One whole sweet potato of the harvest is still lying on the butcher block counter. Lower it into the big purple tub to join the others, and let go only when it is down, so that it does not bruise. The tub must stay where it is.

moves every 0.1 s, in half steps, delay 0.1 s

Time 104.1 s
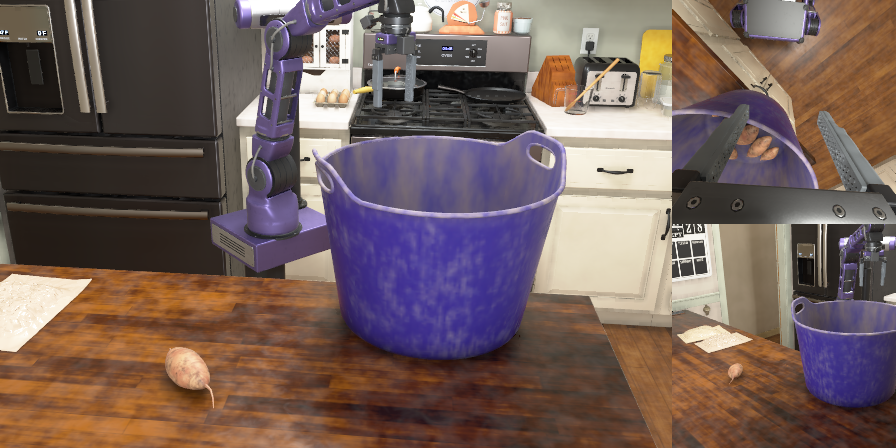C523 R534589629500600499579500562080e474561683

hold
R485508495
R460522486499500496500
R435534475499500494500
R420542464497500495500
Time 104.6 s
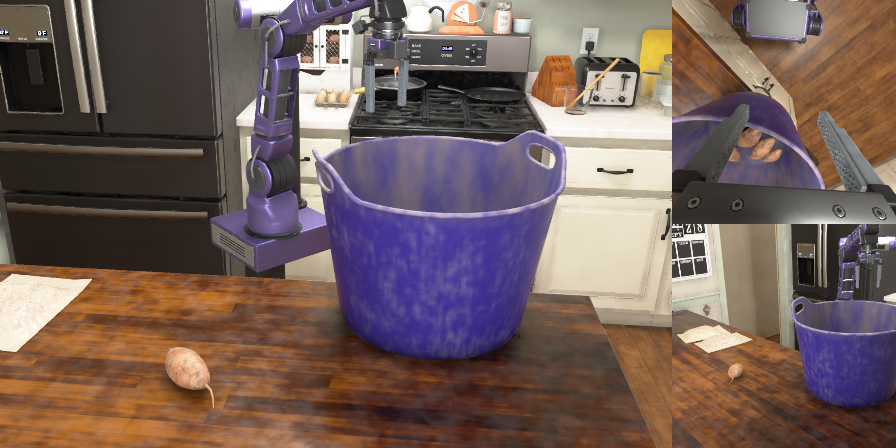C523 R528592627502600499578499562080e471561685

R416544455497500495500
R417542449495500495500
R420540442495500495500
R421540438493500495500
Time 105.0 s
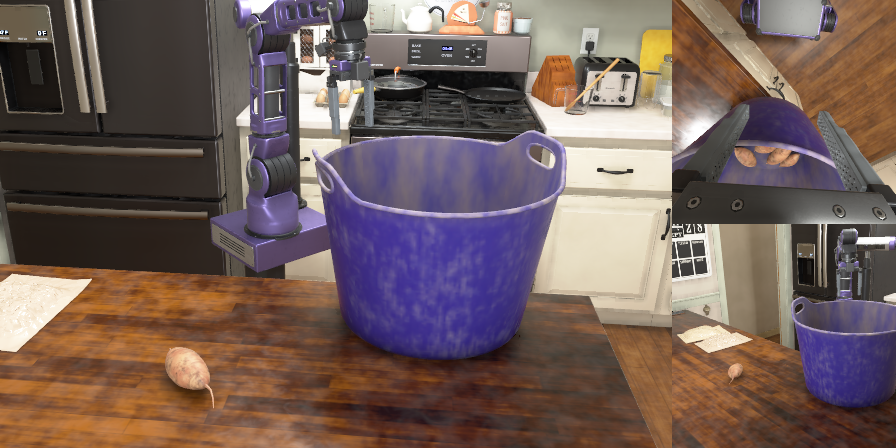C523 R510602617506600496578498562080e461560692

R423538431493500495500
R427536428493500497500
R428536426491500498500
R428534424491500498500
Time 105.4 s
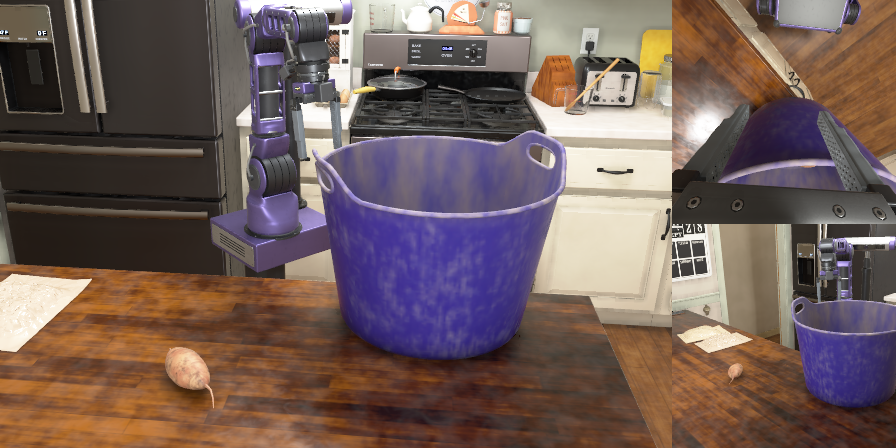C523 R493610602509599492578498562080e460560691

R431534421491500498500
R435534418492500500500
R435532418492500500500
R436532416492502500500
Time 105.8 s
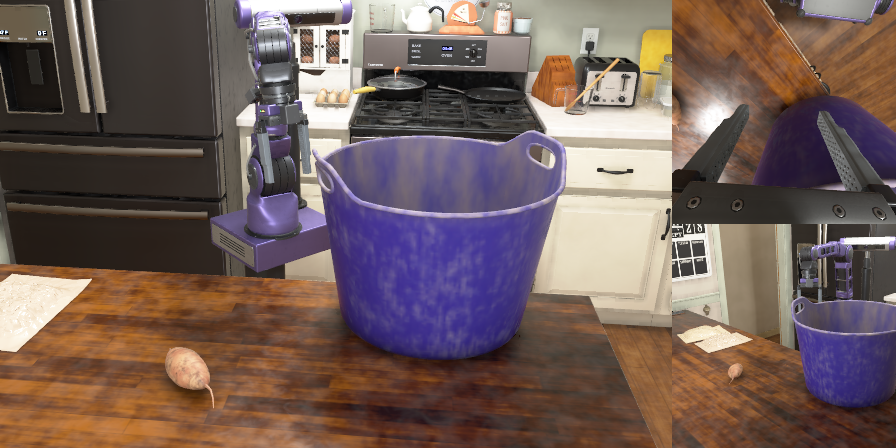C523 R477618585510598486578501563080e463560683

R438532415489502498500
R440532415489500498500
R440532413492500500500
R443532410492500500500
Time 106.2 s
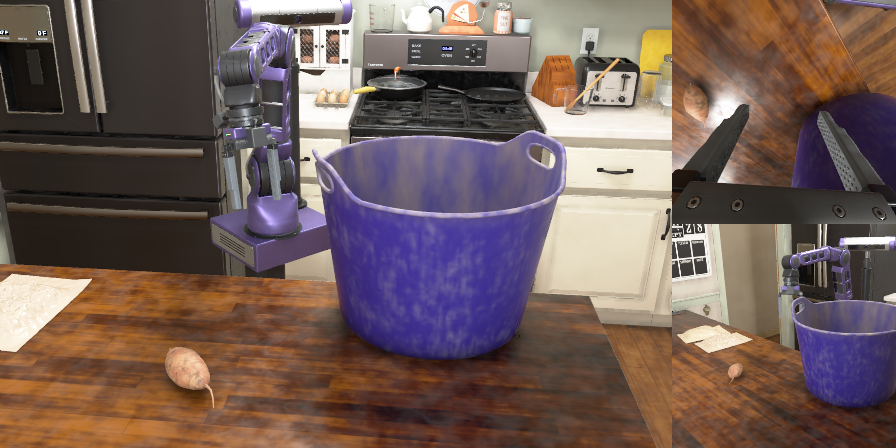C523 R463625566511597480578504562080e466564669

R445532410492500500500
R445534410490500500500
R449536409490500500500
R449534409492500500500
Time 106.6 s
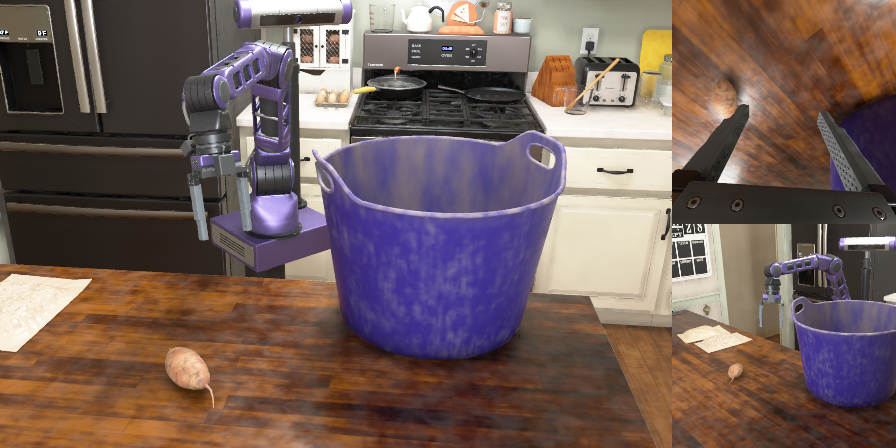C523 R451632547511596474578508562080e466572651

R451538408492500500500
R455540409491502498500
R463540416491500498500
R469542427492500500500
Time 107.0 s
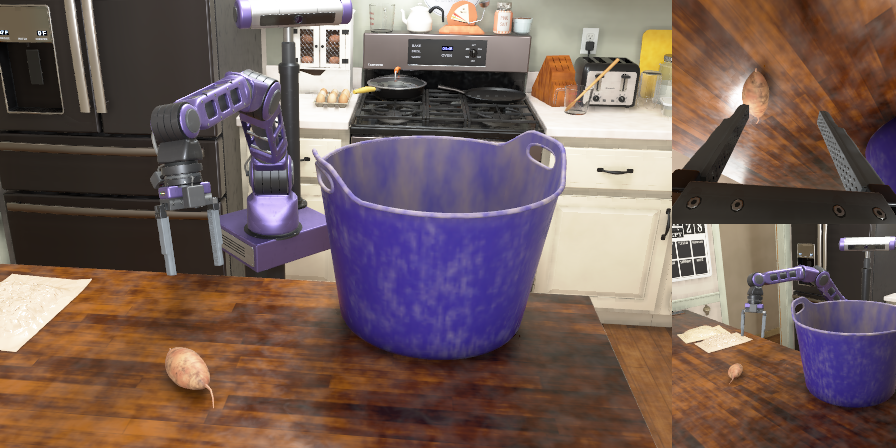C523 R441641527512594469578510561080e459585632

R479538443
R489538457
R494528475
hold
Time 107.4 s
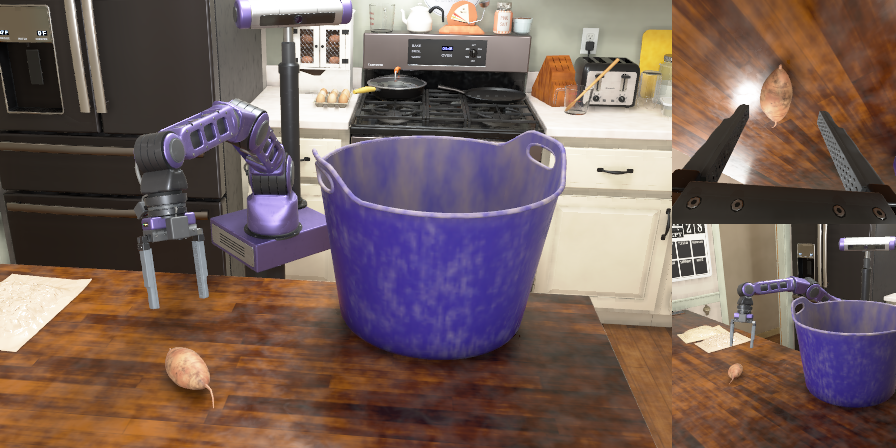C523 R437649515512594467578512561080e453598621

R500500498498500500500
R502500500
R502500500500500500496
R502512489498500498500
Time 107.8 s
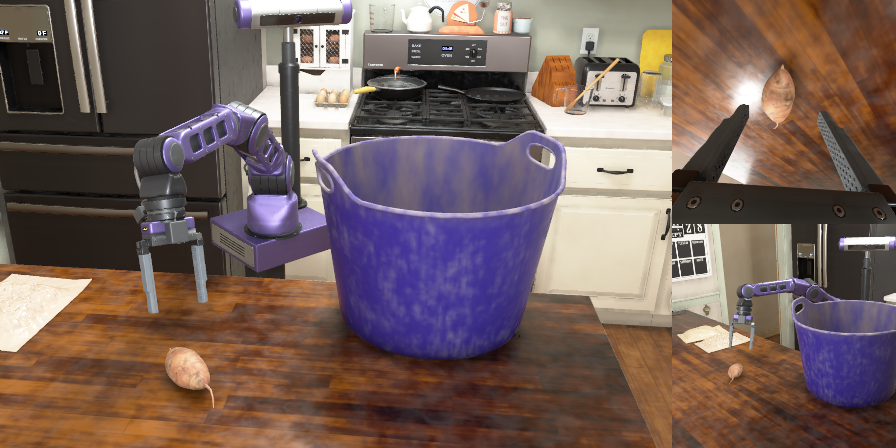C523 R437650515512593466578512561080e453599621

R504536471495502497500
R509558457493504495500
R512568452492504493500
R511566459493502495500
